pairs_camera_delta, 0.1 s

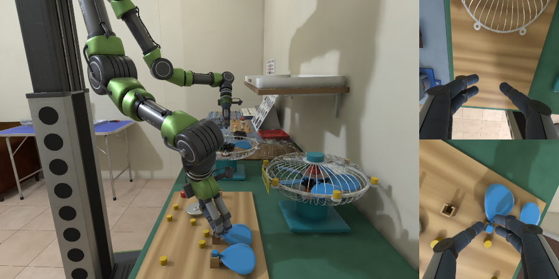R 19 211 605, 32 93 17, 44 2 -90, 17, tips 0 -17 145, 12 16 146, -12 17 147. L 88 -79 1325, 3 97 25, -7 25 -97, 36, tips 0 27 146, 12 -26 146, -12 -26 147. Base. Camera 407, -3 -97 -25

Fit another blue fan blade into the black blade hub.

R: position x=+0 y=+0 z=+0 grip=-8 thumb thumb_x=+0 thumb_y=+4 thumb_z=+1 index index_x=+0 index_y=-4 index_z=+1 middle middle_x=+0 middle_y=-5 middle_z=+0 | L: position x=+0 y=+0 z=+0 grip=-1 thumb thumb_x=+0 thumb_y=+0 thumb_z=+0 index index_x=+0 index_y=+1 index_z=+0 middle middle_x=+0 middle_y=+0 middle_z=+0 | base forward=+0 left=+0 turn_left=+0.0
